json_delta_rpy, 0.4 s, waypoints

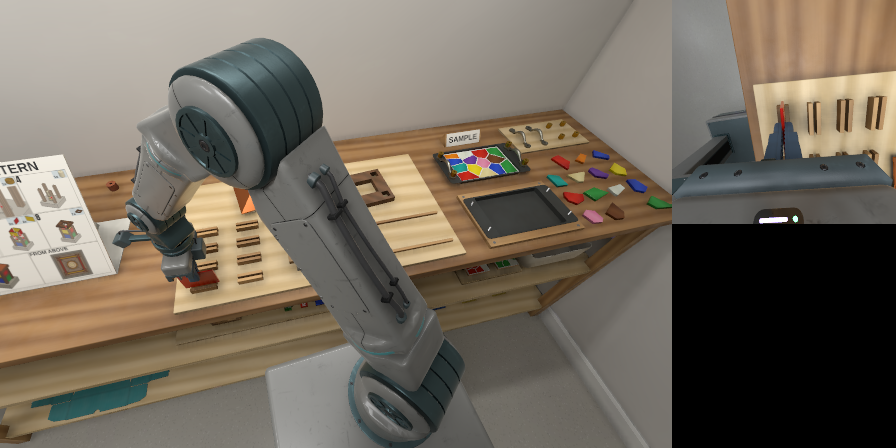R 407 342 77, 0 9 -100, 100 -7 0, 3. Camera -3 130 682, 59 -18 -78, -29 -96 0

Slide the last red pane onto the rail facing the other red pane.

{"arm": {"position": {"x": 7.2, "y": -39.0, "z": 63.3}, "rotation": {"roll": 0.6, "pitch": -0.5, "yaw": -13.4}, "grip": 0.00}}
